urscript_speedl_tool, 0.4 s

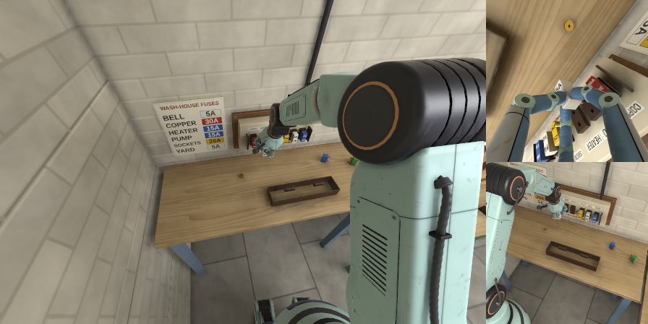R 98 525 547, -10 92 39, -23 -40 89, 13, tips 0 -10 142, 15 6 145, -16 7 145. Base. Head -3 48. Camera 1535, 0 75 67, 100 0 0

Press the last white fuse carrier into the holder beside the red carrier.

speedl(in_tool([-0.024, 0.067, 0.029, -0.03, -0.03, 0.11]), a=5)
rq_move(222)
set_thumb([0.000, 0.000, 0.000])
set_index([0.000, 0.000, 0.000])
set_middle([0.000, 0.000, 0.000])
set_base([0.000, 0.000, 0.000])
set_head([0.00, 0.00])
